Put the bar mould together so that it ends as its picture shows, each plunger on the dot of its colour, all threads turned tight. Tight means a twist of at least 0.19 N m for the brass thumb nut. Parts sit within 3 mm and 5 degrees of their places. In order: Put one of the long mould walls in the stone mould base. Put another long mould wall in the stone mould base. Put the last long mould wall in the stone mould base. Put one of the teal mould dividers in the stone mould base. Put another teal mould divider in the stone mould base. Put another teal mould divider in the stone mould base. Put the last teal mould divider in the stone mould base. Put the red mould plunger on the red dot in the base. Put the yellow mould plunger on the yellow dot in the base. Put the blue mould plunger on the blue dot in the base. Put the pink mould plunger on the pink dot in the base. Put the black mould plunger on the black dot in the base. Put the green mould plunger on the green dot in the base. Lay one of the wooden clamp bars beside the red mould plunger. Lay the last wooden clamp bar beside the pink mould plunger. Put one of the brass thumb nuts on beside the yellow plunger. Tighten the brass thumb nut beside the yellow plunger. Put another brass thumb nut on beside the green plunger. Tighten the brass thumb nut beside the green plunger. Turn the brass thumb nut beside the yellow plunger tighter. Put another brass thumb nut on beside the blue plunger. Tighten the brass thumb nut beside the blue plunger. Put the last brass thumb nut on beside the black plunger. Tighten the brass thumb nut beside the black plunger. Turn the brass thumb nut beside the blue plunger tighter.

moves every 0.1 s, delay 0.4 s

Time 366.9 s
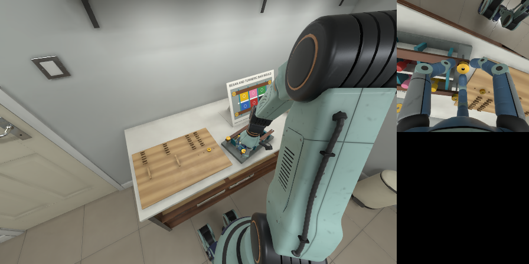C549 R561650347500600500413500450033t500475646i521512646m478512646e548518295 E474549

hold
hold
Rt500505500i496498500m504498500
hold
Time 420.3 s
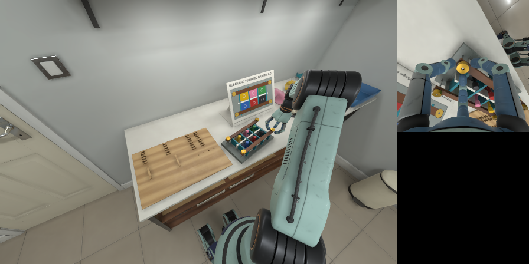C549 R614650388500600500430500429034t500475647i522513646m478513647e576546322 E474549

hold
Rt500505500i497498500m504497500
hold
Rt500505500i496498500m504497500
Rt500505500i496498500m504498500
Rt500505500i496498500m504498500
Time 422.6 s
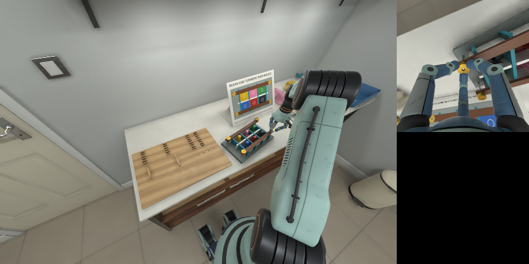C549 R614650388500600500416500554018t500484646i515507646m486510646e576546322 E474549

R501500501501555500500
R501499501501556500500i470490481m526481480
R501499501501555500500
R501500501501556500500
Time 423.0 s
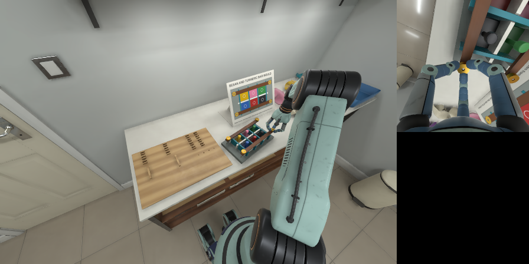C549 R614650388500600500483501599018t500484646i515507646m486510646e576546322 E474549

R502500500501556500500
R502499500501556500500
R502500500501555500500
R502500500501556500500
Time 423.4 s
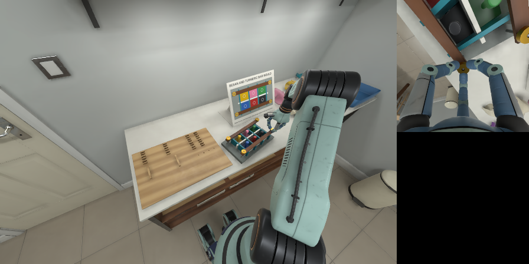C549 R614650388500600500561500579018t500484646i515508646m485510646e576546322 E474549

R502499499501556501500
R502500499500556501500
R502500499500556500500i471491481
R501499499500556499500
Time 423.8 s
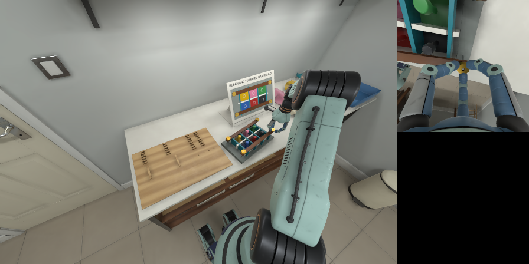C549 R614650388500600500600500508018t500484646i515508646m485509646e576546322 E474549

R501500499500556500500
R501500499501555500500
R501499498501556500500
R500499498500556500500
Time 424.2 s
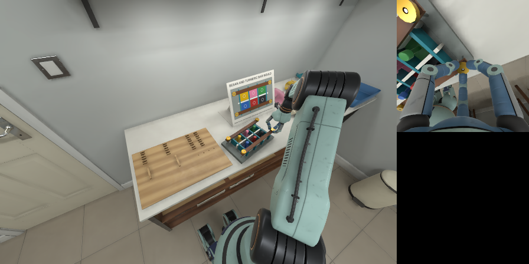C549 R614650388500600500572500431018t500484646i514508646m485509646e577546322 E474549

R500500499500543500500
R500500499500521500500
Rt500520489i475492485m525484483
Rt500517491i478494488m522486486
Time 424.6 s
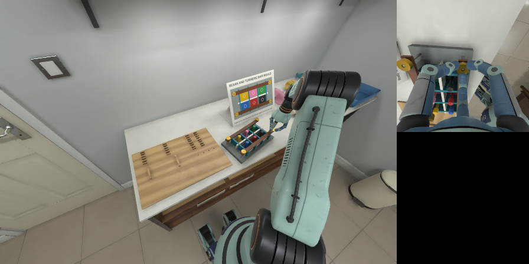C549 R614650388500600500498500400018t500484646i514508645m484509646e577546322 E474549

Rt500519490i476492486m525485484
Rt500510495i487496494m513492493
R499500499500497500500t500501500i500499500m501500500
R499500499500496500500t500498500i502501500m499501500
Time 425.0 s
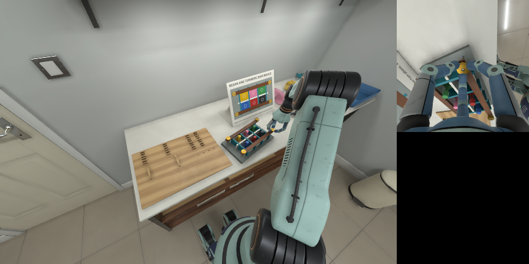C549 R614650388500600500469500405018t500484646i514509645m484509646e577546322 E474549

R499500499499496500500t500496500i503502500m497502500
R500500499499484500500t500494499i505503499m495503499
R500500500500463500500t500494499i506503500
R500500500500448500500t500496500i504502501m498502500
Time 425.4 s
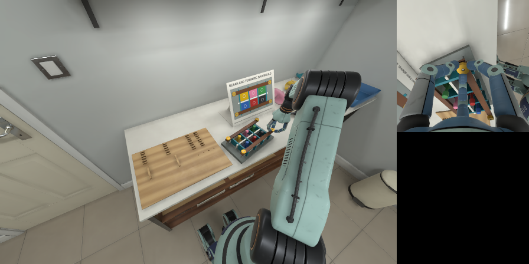C549 R614650388500600501471501404021t500482647i515509646m483510647e576546322 E474549

R500500500500444499500
R500500500500443499500
R500500500499443500500
R500500500499442500500
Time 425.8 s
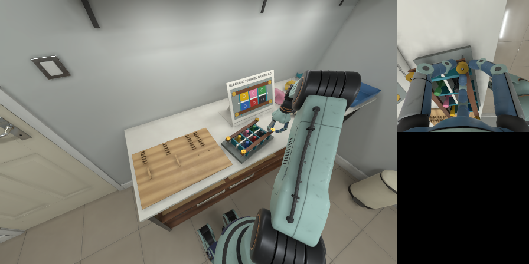C549 R614650388500600500508500400033t500475646i520512646m479512646e577546322 E474549

R500500500500443500500
R500500500500443500500
R500500500499442500500
R500500500499444500500
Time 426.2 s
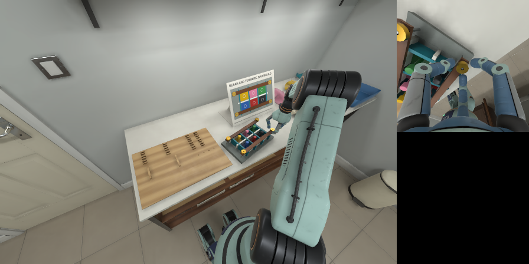C549 R614650388500600500581500441035t500475646i521513647m478513646e576546322 E474549

R500500500500444500500
R501500500500443500500
R501500500500442499500
R500500500500444499500
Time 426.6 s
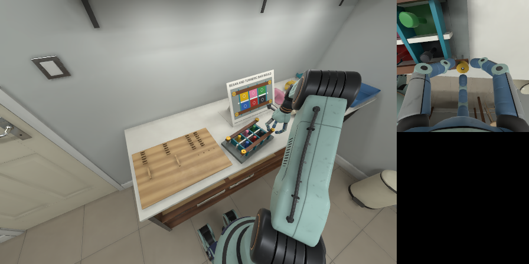C549 R614650388500600500598500522035t500475646i521513647m478513646e576546322 E474549

R499500500499443500500
R500500500499455500500
R500500500500478500500
R500500500
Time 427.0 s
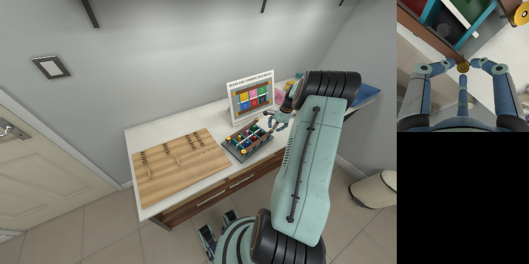C549 R614650388500600500548499588035t500475646i521513647m478513646e576546322 E474549

hold
hold
Rt500505500i496497500m504497500
hold
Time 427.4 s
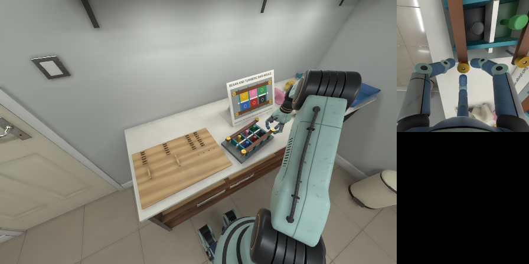C549 R614650388500600500498500600035t500475646i521513647m478513646e576546322 E474549

Rt500505500i496497500m504497500
Rt500505500i495497500m504497500
Rt500505500i495497500m504498500
Rt500505500i500500499m505498500
Rt500504498i492496496m507496497
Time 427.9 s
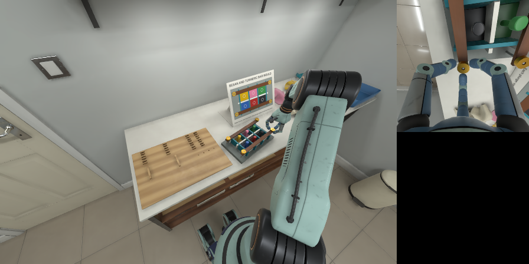C549 R614650388500600500499500600027t500479646i518511647m482511647e577546322 E474549

Rt500513493i481489489m517490489
Rt500516491i477487486m521488486
Rt500515492m520489487
Ri479487487
hold
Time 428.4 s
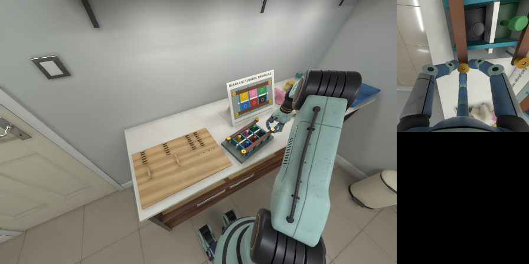C549 R614650388500600500499500600020t500483647i517510647m485509647e577546322 E474549

R500499500500511500500m520491488
R500500500500532500500
R500500500500547500500
R500499501500551500500t500516492i477488486m520489488
R500499501500540500500t500518490i474487483m522487485
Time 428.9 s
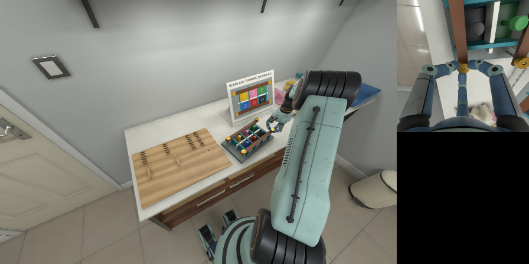C549 R614650388500600500505500600018t500484646i516509646m485508646e577546322 E474549

R500499501501519500500t500520488i472485481m525486483
Rt500521488i470485480m526486482
R500499501
Rt500521488
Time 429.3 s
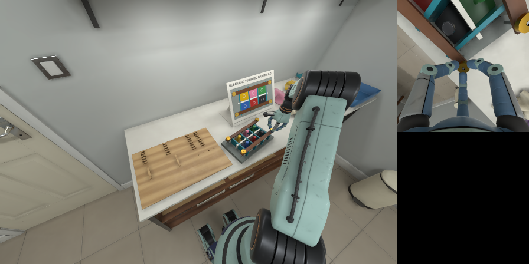C549 R614650388500600499566500575018t500483646i516508646m486508646e577546322 E474549

hold
hold
R500499501500511500500
R500499501500522500500
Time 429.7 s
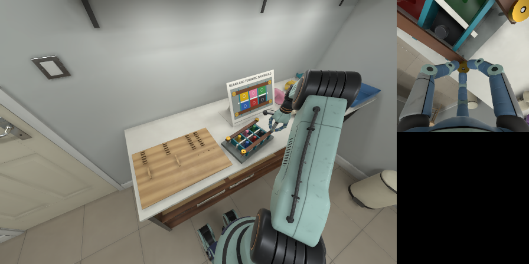C549 R614650388500600500569500572018t500484646i516509646m486508646e577546322 E474549

R500499501500525500500
R500499501500526500500
R500499501501527500500
R501499501501524500500
R501499501500515500500
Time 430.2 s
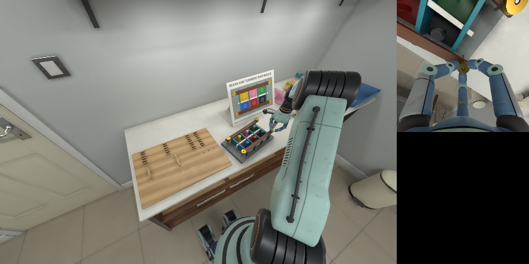C549 R614650388500600500583500556018t500484646i516509646m486508646e577546322 E474549

hold
hold
R501499501501511500500
R501499501501521500500
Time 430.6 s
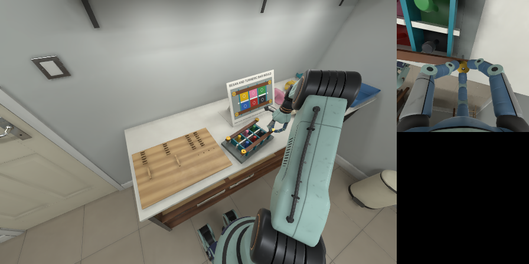C549 R614650388500600500597500523018t500484646i516508646m486508646e577546322 E474549

R501499501500524500500
R501499501500524500500
R501499501500515499500
R501499501500505499500
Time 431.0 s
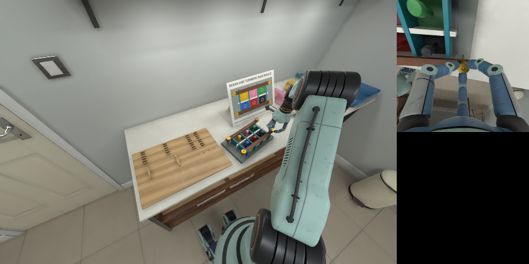C549 R614650388500600500599500510018t500484646i516508646m486508646e577546322 E474549

hold
hold
R502499501501511500500
R502499501501522500500
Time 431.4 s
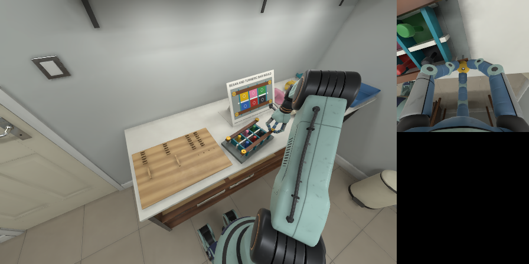C549 R614650388500600500599500483018t500484646i516508646m486508646e576546322 E474549

R502499501500526500500
R502499501500526500500
R502499501501527500500
R502499501501525500500
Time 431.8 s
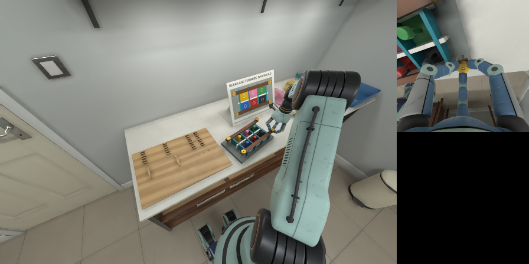C549 R614650388500600500596500472018t500484646i516508646m486508646e577546322 E474549

R502499501500515500500
Rt501521488i469488480m524485483
hold
hold
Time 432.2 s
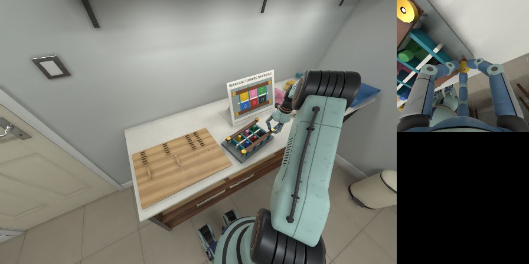C549 R614650388500600500578500438018t500484646i517507646m487509646e577546322 E474549

R503499501500513500500t501521488m523484483
R503499501500523500500
R503499501501518499500
Rt501521488i468489480m523483483
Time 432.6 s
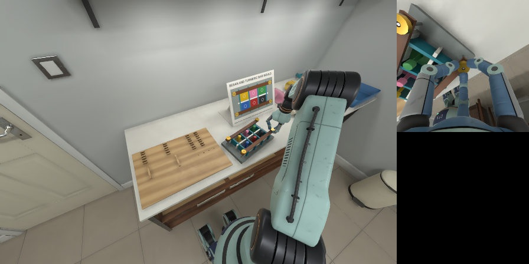C549 R614650388500600500572500431018t500484646i517507646m487509646e577546322 E474549

Rt501521488
R503499501500500500500t501521488
Rt501521487i468489479
Rt501521488m522482483
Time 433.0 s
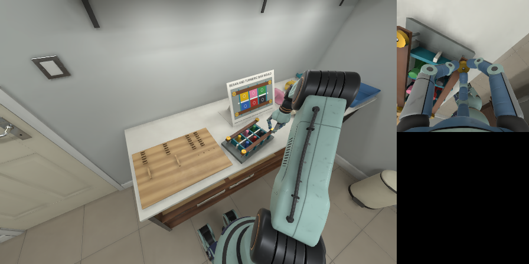C549 R614650388500600500555500417018t500484646i517507646m487509646e577546322 E474549

R503499500500503500500t501521488i468490480
R503499500500513500500t501521488
R503499500500523500500t501521488i467490479
R503499500500518500500t501521488
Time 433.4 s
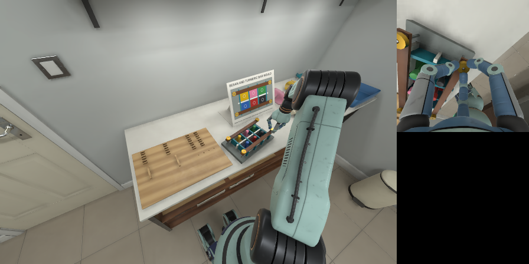C549 R614650388500600500555500417018t500484646i517507646m487509646e577546322 E474549

Rt502521488
Rt502521488
Rt502521488
Rt502521488
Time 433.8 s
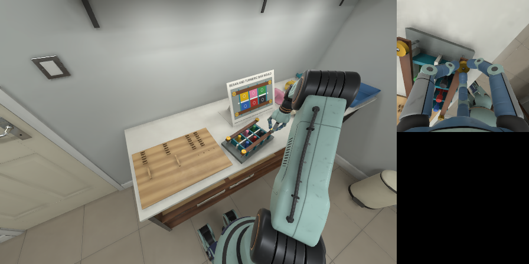C549 R614650388500600500537500407018t500484646i517508646m487508646e577546322 E474549

Rt502521488
R503499500501502499500t502521488i467491480
R503499500501508499500t502521488
R503499500500515500500t502521488
R503499499500519500500t502521488
R503499499500518500500t502521488i467491479m522482483
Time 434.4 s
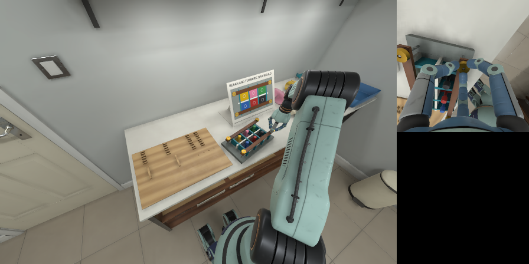C549 R614650388500600500534500406018t500484646i517508646m487508646e577546322 E474549

R503499499500512500500t502521487
Rt502521487i466492479
Rt502521488
Rt502521487m522480482
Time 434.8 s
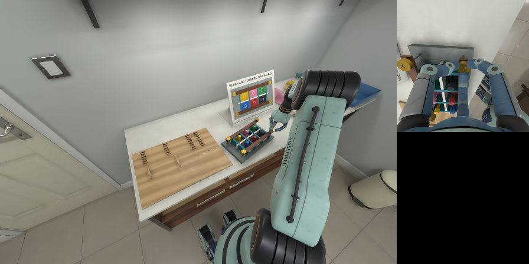C549 R614650388500600500511500401018t500484646i517507646m487509646e577546322 E474549

Rt502521488i467494480
Rt502521488i469494481
Rt502516491i477492486m520485487
Rt501506498i491498497m507494497
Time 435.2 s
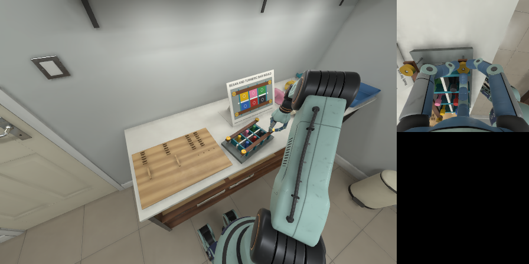C549 R614650388500600500507500400017t500484645i515506646m485509646e577546322 E474549

Rt500499500i501501500m499500500
Rt500497500i502502500m497501500
Rt500496499i504503499m496502499
Rt500493500i507506500m494503500
Rt500493500i506505500m496502500
Rt500497501i503504501
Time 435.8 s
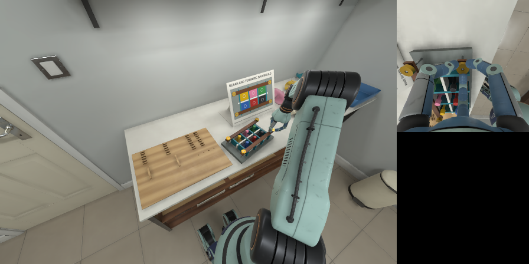C549 R614650388500600500507500400022t500481646i517507646m483510647e577546322 E474549

hold
hold
R500500500500483500500t500502499i497498499m503498499
R500500500500467500500t500501500i499500500m501500500
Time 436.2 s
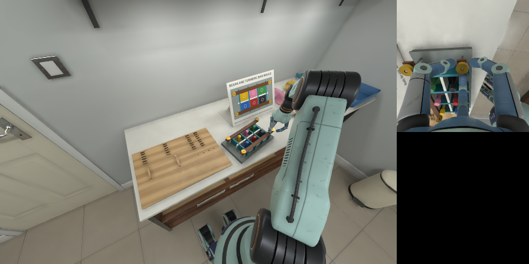C549 R614650388500600500507500400036t500474646i523512646m478513646e577546322 E474549

R500500500500460500500
R500500500500460500500m499501501
R500500500500460500500
R500500500500463500500
R500500500500477500500
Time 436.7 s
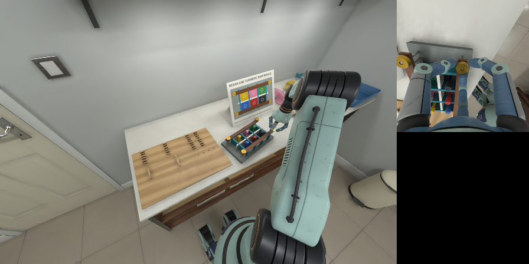C549 R614650388500600500537500407033t500475646i521512646m479512646e577546322 E474549

R500500500500491500500
hold
hold
Rt500505500i496497500m505497500
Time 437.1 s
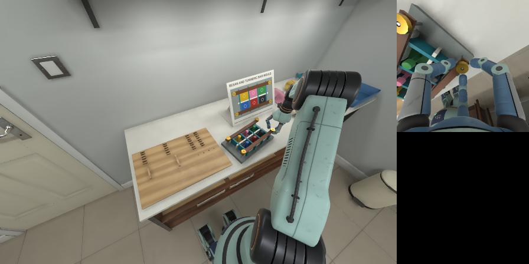C549 R614650388500600500581500441034t500475647i521513647m478513647e577546322 E474549

hold
Rt500505500i496497500m505497500
Ri495497500m505497500
Rt500499500i495498500m505497500
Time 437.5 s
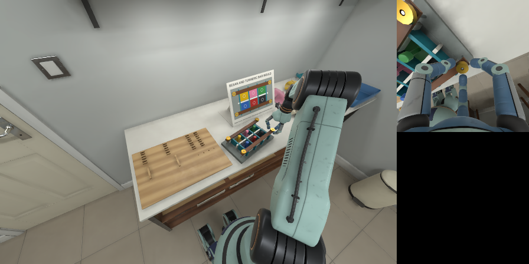C549 R614650388500600500583500444032t500477647i521512647m479512647e577546322 E474549

Rt500499500i495497500m501499500
Rt500507497i494497496m507496496
Rt500516493i483491489m518489489
Rt500519491i479489486m522487486
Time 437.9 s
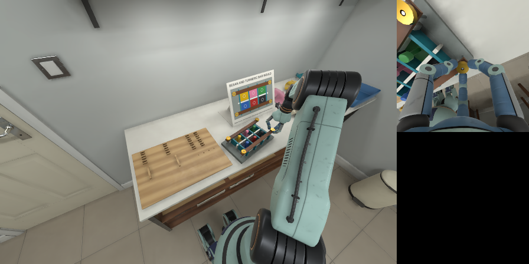C549 R614650388500600500583500444022t500479647i516509647m484509648e577546322 E474549

Rt500517492
Rm521488487
Ri480489488
R500500500500502500500
R500500500500512500500
R500499500500522500500
R500499500500527500500
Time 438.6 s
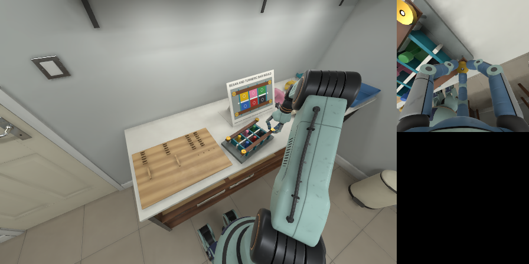C549 R614650388500600500583500444019t500482646i514508646m485508647e577546322 E474549

R500499500500527500500i478492488
R500500500500517500500
Rt500516492i475495487m519482486
Rt500518490i472495484m520479483
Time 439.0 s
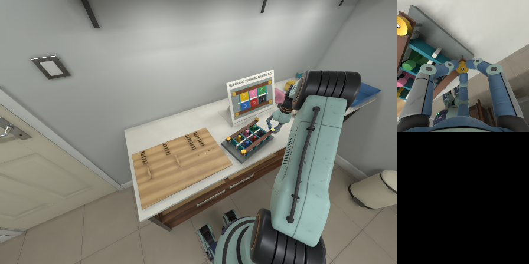C549 R614650388500600500565500424018t500482646i516505646m487511646e577546322 E474549

Rt500520489i469494482m522477481
Rt500521488i468494480m523476479
Ri468495480
Ri467496480
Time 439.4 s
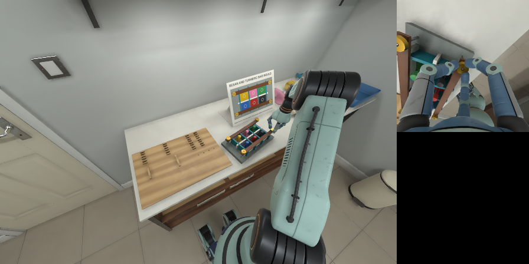C549 R614650388500600500553500415017t500483646i516504646m488512646e577546322 E474549

hold
Ri467497481m522475480
hold
hold
Ri467498481m522474480
hold
Rt501521488i466499480m521473479
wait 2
R500499499t501518491i470495483m519476483
Rt500508497i488497495m509491495
Rt500499500i501500500m500501500
Rt500498500i502502500m498501500
Rt500496500i503503500m496502500
Rt500493500i505507500m491502500
Rt500493500i505508500m492501500
